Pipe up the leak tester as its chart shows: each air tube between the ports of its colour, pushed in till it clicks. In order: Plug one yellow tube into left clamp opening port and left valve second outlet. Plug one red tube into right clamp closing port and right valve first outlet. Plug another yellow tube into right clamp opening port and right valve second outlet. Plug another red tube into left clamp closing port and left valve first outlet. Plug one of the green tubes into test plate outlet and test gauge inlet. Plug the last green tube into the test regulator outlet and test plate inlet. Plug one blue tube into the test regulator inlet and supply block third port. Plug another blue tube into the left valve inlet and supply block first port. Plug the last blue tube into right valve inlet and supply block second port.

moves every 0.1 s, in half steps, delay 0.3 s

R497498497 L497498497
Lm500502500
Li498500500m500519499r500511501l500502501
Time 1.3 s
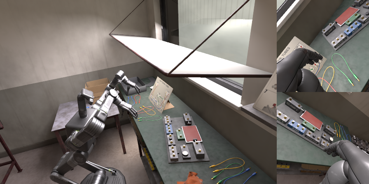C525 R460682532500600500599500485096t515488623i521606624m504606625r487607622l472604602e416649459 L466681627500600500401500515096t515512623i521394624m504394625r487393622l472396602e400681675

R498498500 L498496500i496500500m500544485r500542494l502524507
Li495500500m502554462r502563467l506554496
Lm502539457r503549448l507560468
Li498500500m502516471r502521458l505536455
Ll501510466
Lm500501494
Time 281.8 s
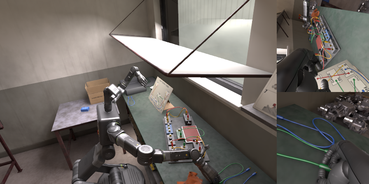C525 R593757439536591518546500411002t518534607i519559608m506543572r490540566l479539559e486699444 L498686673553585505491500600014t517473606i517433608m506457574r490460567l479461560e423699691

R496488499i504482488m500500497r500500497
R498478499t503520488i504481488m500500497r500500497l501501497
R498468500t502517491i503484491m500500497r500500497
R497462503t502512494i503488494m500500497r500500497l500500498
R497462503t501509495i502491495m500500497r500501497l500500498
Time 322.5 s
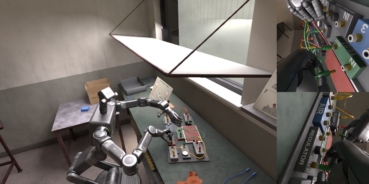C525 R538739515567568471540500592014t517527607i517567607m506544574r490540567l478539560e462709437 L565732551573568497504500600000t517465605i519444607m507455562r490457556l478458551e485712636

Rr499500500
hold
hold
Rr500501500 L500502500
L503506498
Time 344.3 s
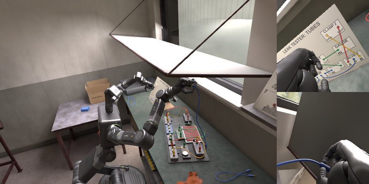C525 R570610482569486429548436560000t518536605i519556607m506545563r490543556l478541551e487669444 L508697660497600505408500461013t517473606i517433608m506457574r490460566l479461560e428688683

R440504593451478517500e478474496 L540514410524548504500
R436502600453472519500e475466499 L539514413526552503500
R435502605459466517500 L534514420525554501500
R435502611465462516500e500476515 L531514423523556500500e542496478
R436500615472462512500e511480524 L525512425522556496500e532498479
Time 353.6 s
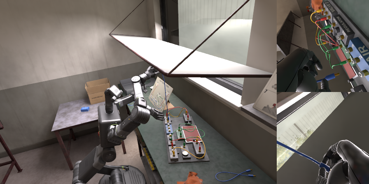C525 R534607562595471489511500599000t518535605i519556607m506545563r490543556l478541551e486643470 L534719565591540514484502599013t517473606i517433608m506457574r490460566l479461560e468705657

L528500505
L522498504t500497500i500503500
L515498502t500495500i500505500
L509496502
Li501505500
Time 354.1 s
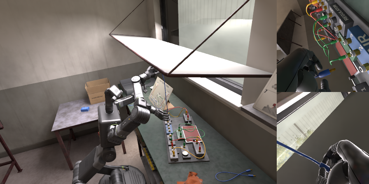C525 R533607562595471489511500599000t518535605i519556607m506545563r490543556l478541551e486643470 L544720566592537514484502599012t517473606i517433608m506457574r490460566l479461560e469706656

L501496502i501505500
L500498500t500499500i501505500
L500498500t500497500i500505500
L500498500t500496500i500505500
Lt501497498i501504498
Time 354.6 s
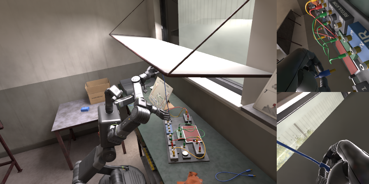C525 R533607562595470489511500599000t518535605i519556607m506545563r490543556l478541551e486643470 L545720566592537514484502599004t517468606i519441608m506457574r490460566l479461560e470705656

L500498500t502489493i503511492m500500497r500500497l500500498
L500498500t503481488i504518487
L500498500t502478487i502520486m500500497r500500497l501500497
Lm500500497r500500497
Lm500500497r500500497l501499497
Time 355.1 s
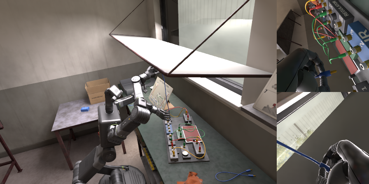C525 R533607562595471489511500599000t518535605i519556607m506545563r490543556l478541551e486643470 L546720566592537514484502599000t518466606i522444607m506457572r490460564l479461558e470705655

Lt504479487m500500497r500500497
L498496501m500500497r500500497l500500498
Lm500500497r500500497l500500498
hold
Lm500500497r499499498l500499498
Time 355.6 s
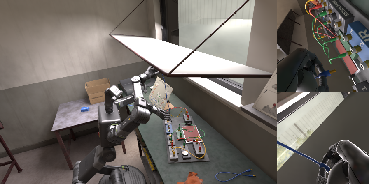C525 R533607562595471489511500599000t518535605i519556607m506545563r490543556l478541551e486643470 L546720566592537514484502599000t517465606i519444608m506457567r491460560l479460554e470705655

R499500498
R506506490
R515514479501502502500 L498496501m500498499r500499499l500499499
R526522464504504507500 L498484501
R532530456509506516500 L498468499
R536536449514510527500e500514475 L496448499500498500500r500498499
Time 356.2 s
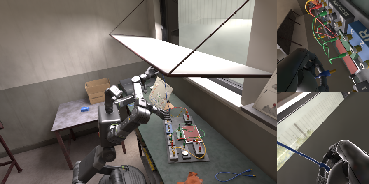C525 R534608561595470489511500599000t518535605i519556607m506545563r490543556l478541551e486645469 L546720566592537514484502599000t517465606i519444608m506457563r490459557l479459552e470705655

R535538447518514537500t504518491 L496430499499496498500
R533538447522518542500 L494410500503494497500
R531540452523520546500 L494398500505490497500
R529540453523520548500 L494382500505486495500e506416476
R523538456523520548500 L494380500503486495500e501414473
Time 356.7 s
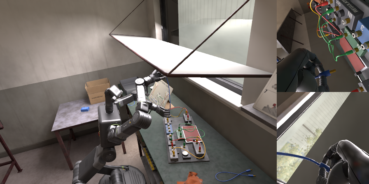C525 R543617549598492479520493598000t518535605i519556607m506545563r490543556l478541551e487648463 L546709566592536516482502598000t517465606i519444608m506455563r490457556l478459551e470696655

R521536455523520548500 L493374498503488495500
R517536456523520548500 L492376500501490498500
R519540454523520548500 L492376500
R519540454523518548500 L494376502498500501500
R517540450523518548500 L495374503499506502500
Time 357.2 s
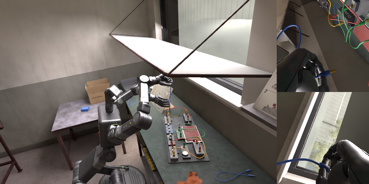C525 R550628538589532467539486591000t518535605i519556607m506545563r490543556l478541551e488649463 L545683566591532526473500596000t517465606i519444608m506455563r490457556l478459551e471680650

R516542446523518548500e504512491 L493374504499508502500
R515546442523520548500 L493386504498510501500
R514550438523518548500 L492398502498510501500e486458479
R513556442520516544500 L495416503500508500500
R512558451516514537500 L496432501
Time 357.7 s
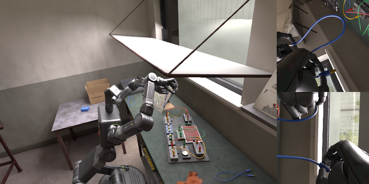C525 R554642524558574466559490580000t518535605i519556607m506545563r490543556l478541551e489652462 L544650566591534524474500597000t517465606i519444608m506455563r490457556l478459551e467662643

R506558469511510526500 L497450503
R500556485506506515500t503515493i503486490 L497464503
R496544501t501505498i501494497 L497480503
R494528510501500502500t500499500i501500500
R494512510i500501500
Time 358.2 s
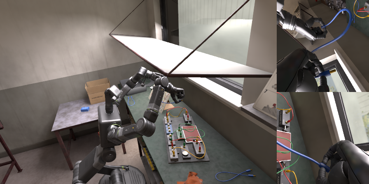C525 R556658512528592473570499571000t518535606i519556607m506545563r490543556l478541551e492660456 L543633566592534520479500598000t517465606i519444608m506455563r490457556l478459551e465655638

R495502505500500500500t500498500i500501500
Rt500498500i500501499 L497498503
R498494501t500494501i499507500m500500502r500499501l500499501
Rt499490501i498512500m500499506r500499502l500499504
R498494501t499493501r500498506l500499503
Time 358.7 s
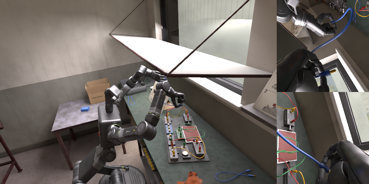C525 R556663513526593474571500571004t518532606i519558607m506545563r490543556l478541551e492662455 L543631567592534520479500598000t517465606i519444608m506455563r490457556l478459551e465655637

R499496496t499497499m500500506r500499504l501499506
R501498487m500500506l501499504e494500491
R502498470r500498503l501499504e490504484
R502500460m500500503r500498503e490512478
R494524477r500499503e493520475
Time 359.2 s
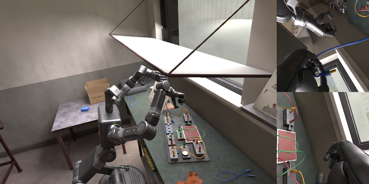C525 R556663512526593474571500571018t517524607i517570607m506544570r490541561l478540557e492662455 L543631567592534520479500598000t517465606i519444608m506455563r490457556l478459551e465655638

R480552512
R470574550r500501501
R464580574498500499500r500501501
R462582591495496495500
R461580593489494490500e521504523
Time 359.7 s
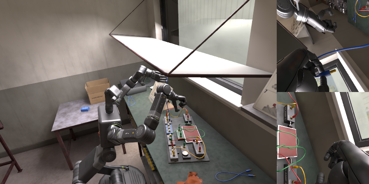C525 R555670509526593474571500571018t517524606i517570607m506544574r490539565l479539560e490666449 L543631566592534520479500598000t517465606i519444608m506455563r490457556l478459551e465655638

R460576598488490485500e524496535
R461574600486486479500e527492545
R462566605485484475500
R463558609482482472500t500502500i500498500
R460550614480478466500
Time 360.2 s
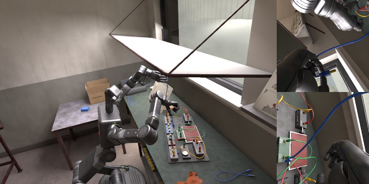C525 R547688528533589469568500573018t517524606i517570607m506544574r490540566l479539560e495668454 L543631567592534520479500598000t517465606i519444608m506455563r490457556l478459551e465655638

R457544617480476464500t500509497i501491497m500500498r500500498l500500498e535482607
R451538617482476463500t500501500i500499500m500499500r500500501l500501500e526478619
R452532612480478466500t501507498i501493498m500500499r500500499l500500499e519480623
R473532599481480470500t500497502i499503502m500500501r500500501l500500501e513492610
R502526578483482476500
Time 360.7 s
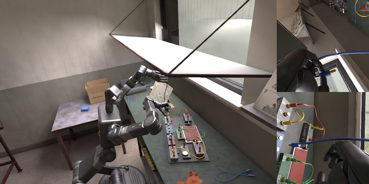C525 R539702555560571464554497584013t517527605i517566607m506544574r490540565l479539559e503664474 L543631567592534520479500598000t517465606i519444608m506455563r490457556l478459551e465655637

R531516539488486485500
R546508508491488490500
R546500487
R534500487499496496500
R516498491499498498500
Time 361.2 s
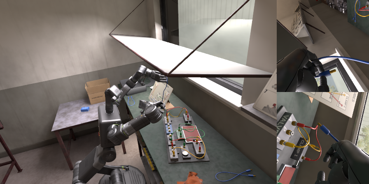C525 R538709577580549466539500592014t517527607i517567608m506543574r490540566l478539560e507663496 L543631567592534520479500598000t517465606i519444608m506455563r490457556l478459551e465655637

hold
R498496501
hold
hold
hold
